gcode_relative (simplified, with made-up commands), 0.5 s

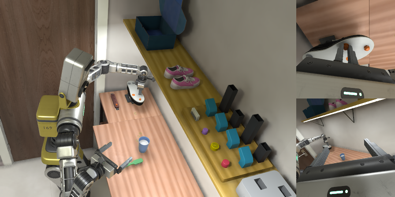R 299 -360 1301, 68 73 -7, 73 -68 2, 110. L 488 489 920, 0 0 -100, -22 -98 0, 14. Base. Camera 226 -1117 2315, 15 73 -66, 99 -8 14

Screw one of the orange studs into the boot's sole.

T2 G91 G1 X0.0 Y0.3 Z-0.1 A0.0 B0.0 C-60.4 S0.1
